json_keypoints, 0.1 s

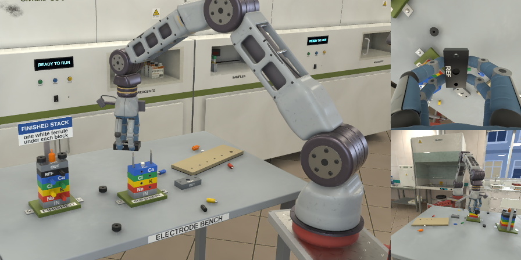R 707 -473 138, 0 0 -100, -31 -95 0, 34, tips 18 -24 146, 18 26 146, -18 25 146, -18 -25 146. Base. Camera 900 1036 699, -24 -91 -32, -97 25 3
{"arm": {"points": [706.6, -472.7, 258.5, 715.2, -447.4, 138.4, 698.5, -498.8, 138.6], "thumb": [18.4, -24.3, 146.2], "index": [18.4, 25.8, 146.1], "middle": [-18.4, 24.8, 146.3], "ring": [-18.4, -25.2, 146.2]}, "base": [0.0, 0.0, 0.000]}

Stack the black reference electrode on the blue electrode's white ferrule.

{"arm": {"points": [690.0, -414.7, 288.5, 686.4, -395.6, 168.5, 692.6, -434.5, 168.6], "thumb": [18.3, -6.1, 139.6], "index": [18.4, -0.3, 136.5], "middle": [-18.4, -1.1, 135.9], "ring": [-18.4, 1.0, 136.6]}, "base": [0.1, 0.0, 0.000]}
